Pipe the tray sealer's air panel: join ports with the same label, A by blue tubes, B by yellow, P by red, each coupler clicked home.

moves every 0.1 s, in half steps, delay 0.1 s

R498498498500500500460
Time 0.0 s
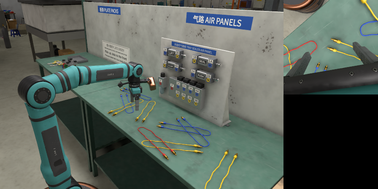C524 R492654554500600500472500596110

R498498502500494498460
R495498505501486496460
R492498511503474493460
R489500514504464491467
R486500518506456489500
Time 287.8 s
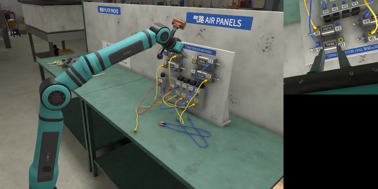C524 R564574542564561548440500580031

R554530364486518518500
R554544368486518520500
R552562374488520520500
R547576381488520520500
R541592392488520520500
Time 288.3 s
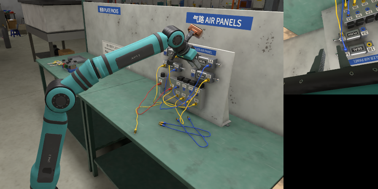C524 R576585514559573533452500587031

R535606403488518522500
R530618418488518522500
R523628431490518522500
R517634444490520522500
R511638455490520522500
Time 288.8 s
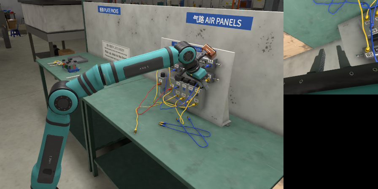C524 R581608500552583522462499592031

R507642463490520522500
R506644469492518523500
R504644470494518523500
R505644472494518523500
R505644474494518523500
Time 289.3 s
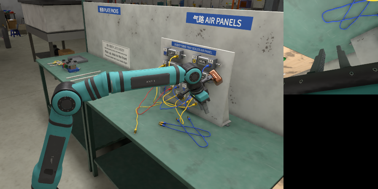C524 R583637493540591511474500597031

R504644476494518523500
R504638478494518523500
R505630483496516520500
R506610489497512514500
R505588493499506508500
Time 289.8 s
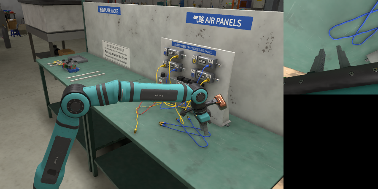C524 R585664489527596504486500599031

R505560497
R502532498
hold
hold
hold
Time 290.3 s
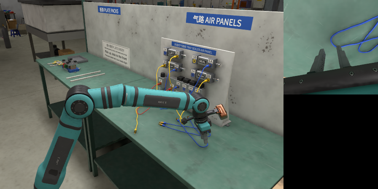C524 R586672489526597503487500599031

hold
R502512502499500504497
R503528505499500508500
R507544507499500516500
R507552507499500518500
R505546505499500518500
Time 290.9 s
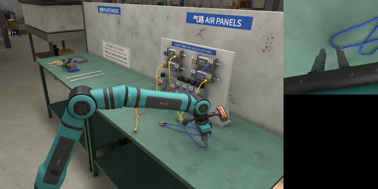C524 R587677490521598503487500599028

R503538505497500516500
R502522502
R500510502499500506500
hold
R498498502500500500472
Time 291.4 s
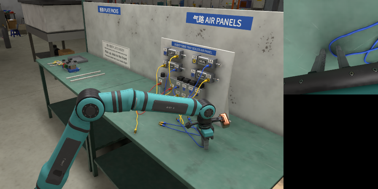C524 R588684490512599502487500599028

R498498500500500500500
hold
R498496500
hold
hold
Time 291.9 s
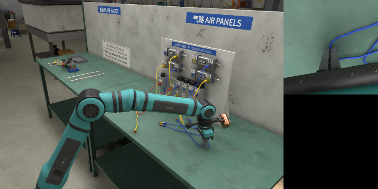C524 R588684490512599502487500599003

hold
hold
hold
hold
hold
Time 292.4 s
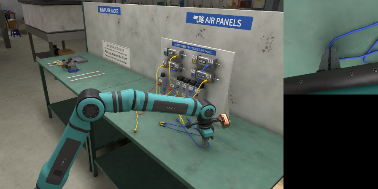C524 R588684490512599502487500599003

hold
hold
hold
R500492490
R504486476
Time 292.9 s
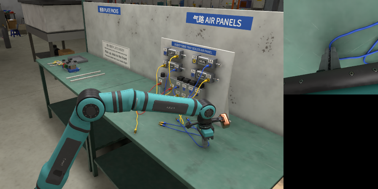C524 R588684490512599502487500599003

R508476457
R513468443
R515458432
R516448428
R514438427
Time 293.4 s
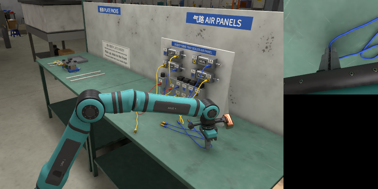C524 R590679481512599502486500599003

R513428431
R512422437
R511416443
R509412451
R509410455
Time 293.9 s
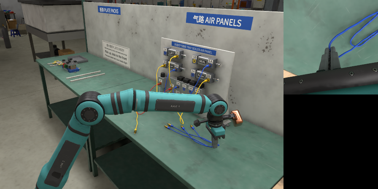C524 R593664468512599502487500599003

R508408459
R509408461
R509406463
R509406465
R506404467
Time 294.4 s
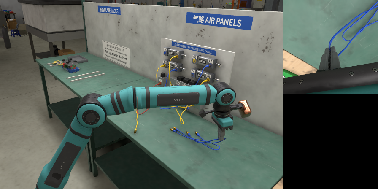C524 R595646459512599502487500599003

R506404469
R506408471
R505418472
R504432478
R501446486
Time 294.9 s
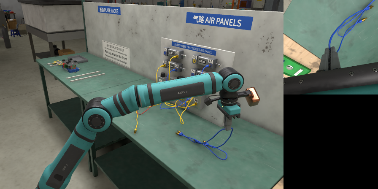C524 R597629453512599502487500599003

R500466492
hold
hold
hold
hold
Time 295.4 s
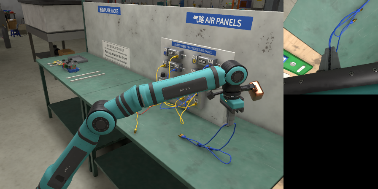C524 R598623451512599502487500599003

hold
hold
R497496504
hold
hold
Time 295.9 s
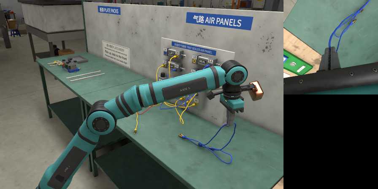C524 R598623452512599502487500599003

R495498503
hold
hold
R498496502
hold
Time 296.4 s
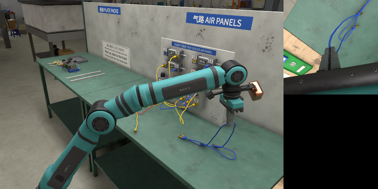C524 R597624452512599502487500599003

hold
hold
hold
hold
hold
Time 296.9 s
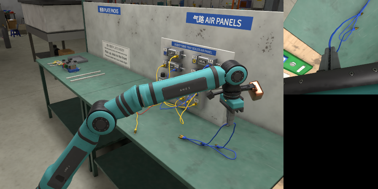C524 R598624452512599502487500599003

hold
hold
hold
hold
hold
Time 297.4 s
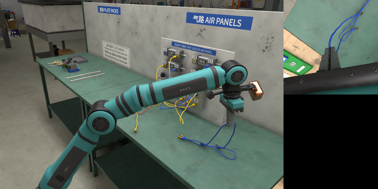C524 R598624452512599502487500599003

hold
hold
hold
hold
hold
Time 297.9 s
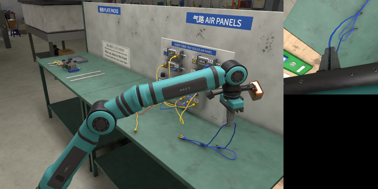C524 R598624452512599502487500599003

hold
hold
hold
hold
hold
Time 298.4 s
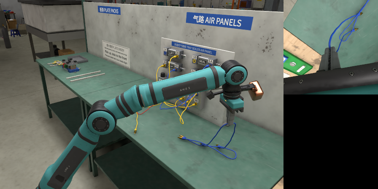C524 R598623452512599502487500599003

hold
hold
hold
hold
hold
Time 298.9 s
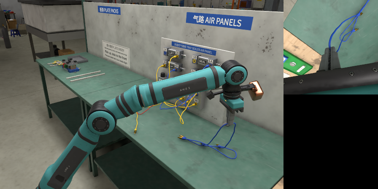C524 R598624452512599502487500599003

hold
hold
hold
hold
hold
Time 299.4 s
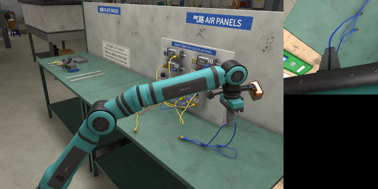C524 R598623452512599502487500599003

hold
hold
hold
hold
hold
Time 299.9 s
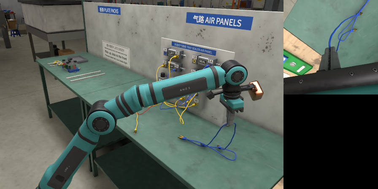C524 R598623452512599502487500599003

hold
hold
hold
hold
hold
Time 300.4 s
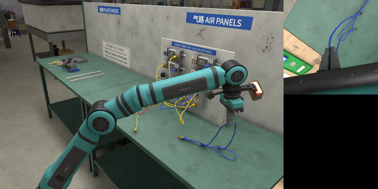C524 R598623452512599502487500599003

hold
hold
hold
hold
hold
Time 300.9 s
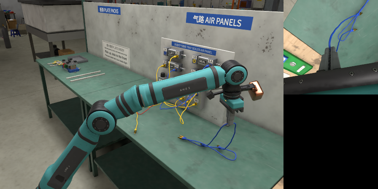C524 R598623452512599502487500599003

hold
hold
hold
hold
hold
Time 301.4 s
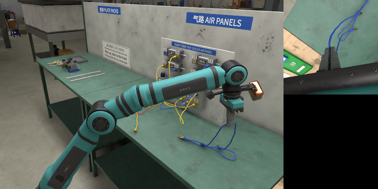C524 R598623452512599502487500599003

hold
hold
hold
hold
hold
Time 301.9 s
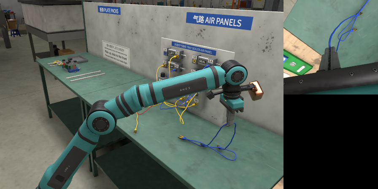C524 R598623452512599502487500599003

hold
hold
hold
hold
hold
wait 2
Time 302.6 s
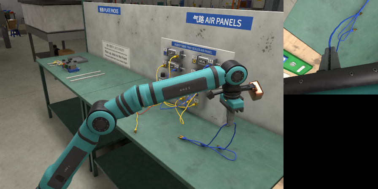C524 R598623452512599502487500599003

hold
hold
hold
hold
hold
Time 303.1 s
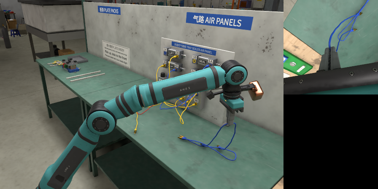C524 R598623452512599502487500599003

hold
hold
hold
hold
hold
